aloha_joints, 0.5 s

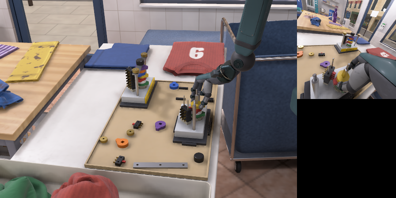R joints 63 28 143 -32 36, 281 -369 111, 39 0 -92, -3 -100 -2, 22, tips 15 20 124, 15 71 126, 6 44 66. Torso joints 695. Base. Camera 932 547 805, -38 -77 -52, -88 48 -5
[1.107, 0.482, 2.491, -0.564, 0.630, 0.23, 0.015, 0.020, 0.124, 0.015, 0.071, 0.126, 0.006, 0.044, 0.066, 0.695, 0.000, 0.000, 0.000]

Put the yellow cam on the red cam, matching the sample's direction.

[1.106, 0.481, 2.492, -0.562, 0.631, 0.28, 0.016, 0.016, 0.124, 0.015, 0.075, 0.126, 0.006, 0.044, 0.066, 0.695, 0.000, 0.000, 0.000]
